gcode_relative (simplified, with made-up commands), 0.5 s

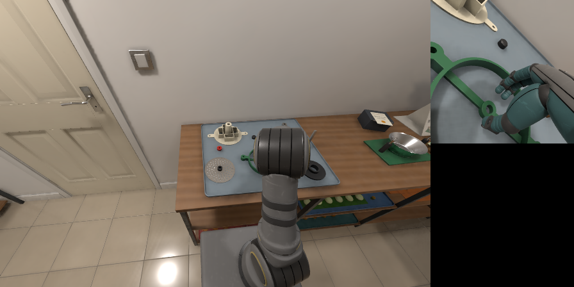R 476 -148 35, 0 0 -100, 97 -26 0, 38, tips 13 14 105, 20 65 105, 6 65 106. Base. Head -6 47. Camera 19 151 660, 68 -7 -73, -10 -99 0

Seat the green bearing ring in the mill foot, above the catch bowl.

G91 G1 X-0.3 Y-0.7 Z-12.5 A0.0 B0.0 C0.0 S21.6
M100 (thumb) 0.0 8.3 0.0
M100 (index) 0.0 -8.3 0.0
M100 (middle) 0.0 -10.0 -0.1
